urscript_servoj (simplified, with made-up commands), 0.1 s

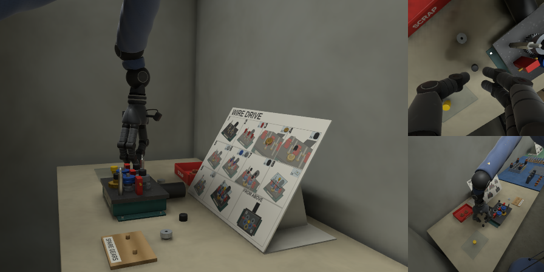R joints 118 12 -118 114 -62 20 -37, 621 46 89, -5 -5 -100, -69 -72 7, 24, tips 0 -24 176, 15 22 178, -15 22 178. Torso joints 604. Camera 341 -1028 323, 44 89 -14, 90 -44 3
servoj([2.0664, 0.2140, -2.0520, 1.9958, -1.0839, 0.3517, -0.6421])
rq_move(215)
set_thumb([0.000, -0.024, 0.176])
set_index([0.015, 0.022, 0.178])
set_middle([-0.015, 0.022, 0.178])
set_torso([0.604])

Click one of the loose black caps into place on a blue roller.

servoj([2.0316, 0.1928, -2.0824, 1.9852, -1.0619, 0.3073, -0.6303])
set_thumb([0.000, -0.025, 0.177])
set_index([0.015, 0.023, 0.178])
set_middle([-0.015, 0.023, 0.179])
